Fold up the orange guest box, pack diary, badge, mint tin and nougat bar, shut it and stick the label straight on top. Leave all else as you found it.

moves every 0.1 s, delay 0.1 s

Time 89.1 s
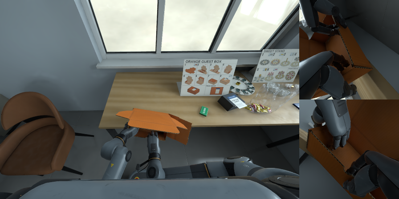C550 R501666304499573568499432573000t517539623i524554625m506551624r487548619e584614253 L466652321478538590402488482043t517468624i528409624m506409625r484410620e434612190 E499550

L489502505500511495500m500501500r500501501e435493520
L492502505499508497500t500498500m500501500e451492518
R503504504 L495501504499504499500m500501500r500501500e477495510
Lt500498500m500501500r500501500e495499503
Li500502500m500501500r500501500
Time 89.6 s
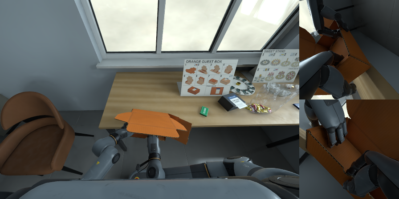C550 R501666304499573568499432573000t517538623i524554625m506551624r487548619e585614253 L465652321492540592400493495042t517466624i528408624m506407624r483408621e414609196 E499550

hold
Lt500498500m500501500r500501500
Lm500501500
Lm500501500
Lt499498500m500501500
hold
Lt500498500
Lt500497500
hold
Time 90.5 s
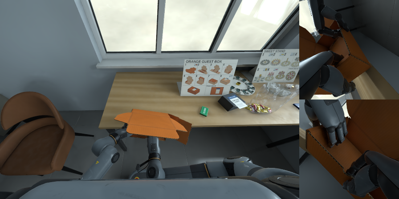C550 R501666304499573568499432573000t517538623i524554625m506551624r487548619e585614253 L465652321492540591400493494038t517461624i528407624m506406624r483407620e414609196 E499550

Lt500497500
Ri499483491m500493497 Lt500500499i500504501
Lt501493497i499509501m500504501r500503501
Lt502484492i499515500m500507500r500504501
Lt503476488i498520500m500510500r500505501
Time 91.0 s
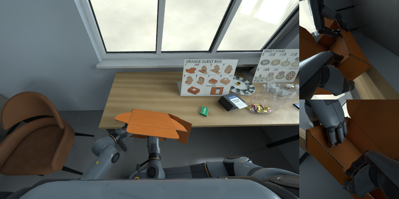C550 R501666304499573568499432573000t517538623i524553624m506551624r487548619e585614253 L465652321492540591400493494026t518451620i528410624m506408624r483409621e414609196 E499550

Lt503482491
L496500503r500504500
Lt503486493r500504500
Lr500504500
Lt502486493i499515499m500506500r500505500
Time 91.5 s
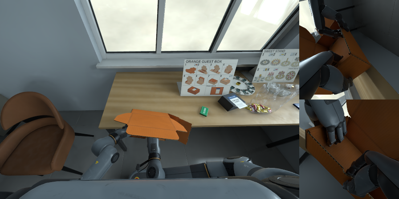C550 R501666304499573568499432573000t517538623i524553624m506551624r487548619e585614253 L465652321492540591400494495020t518449619i527414625m506412624r484411621e414609197 E499550

hold
hold
L499501503t502486493i499514499m500505499r500504500
Li499514499m500505499r500505500
Li499514499
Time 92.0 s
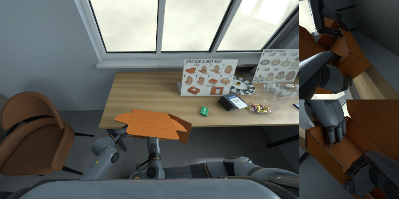C550 R501666304499573568499432573000t517538623i524553624m506551624r487548619e585614253 L465652321492540591400493494016t518448619i527417625m506414624r484413621e414609197 E499550

Lt503486493m500505500
hold
Lt502486493i499513499r500504500
Lt502486493r500504500
Lm500504499r500504500
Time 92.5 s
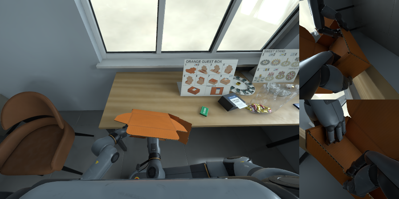C550 R501666304499573568499432573000t517538623i524553624m506551624r487548619e585614253 L465652321492540591400493494012t518446619i527419625m506416624r484415621e414609197 E499550

Rt500525488 Lt502486493i499512498m500504499r500504500
Li499512498m500504499r500504500
Lt502487494m500504500r500504500
Li500510499r500505499
Lt503487495i500511499m500504500
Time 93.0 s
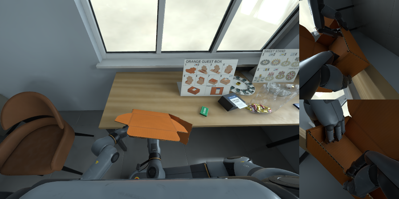C550 R502666304499573568499432573000t516538623i524553624m506551624r487548619e585614253 L464652321492540591400493494006t517443618i526423624m506419624r484418621e414609196 E499550

Lt504488495i499505501m500506502r501509500
Lr501507501
Lt504487493
Li499507500m500504500
hold
